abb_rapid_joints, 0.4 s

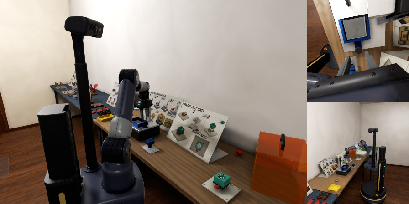R joints -62 43 60 -1 76 125, 321 486 183, 2 1 -100, 89 46 2, 44. Torso joints 470. Base. Camera 3 -748 649, 29 92 -27, 95 -30 -1
MoveAbsJ [-62.0,42.9,60.2,-0.7,76.1,124.7], vmax, fine, tool0;
g_MoveTo 44.4;
Set_torso [469.5];
Set_base [0.0,0.0,0.0];

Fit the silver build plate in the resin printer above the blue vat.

MoveAbsJ [-62.0,36.1,70.5,-2.5,69.5,83.9], vmax, fine, tool0;
g_MoveTo 55.4;
Set_base [0.1,-0.1,0.0];
